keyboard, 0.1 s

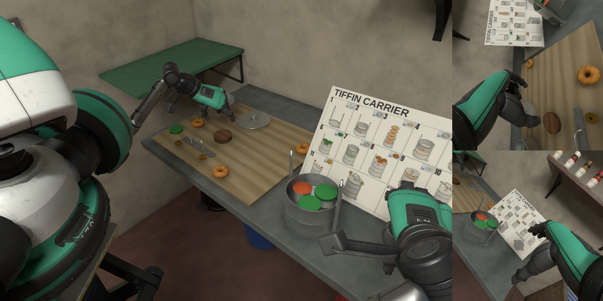R 221 428 320, 14 92 36, 34 -39 86, 96, tips 15 -12 123, 21 106 124, 4 106 125, -13 107 122, -28 104 102. L -77 531 884, 11 91 41, -96 -1 27, 49, tips 15 -3 125, 15 -90 125, 6 -44 74, -10 -40 66, -22 -39 60. Base. Camera 706, -6 60 80, 99 10 0

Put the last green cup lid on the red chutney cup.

L> a16 f5 w16 q4 x1
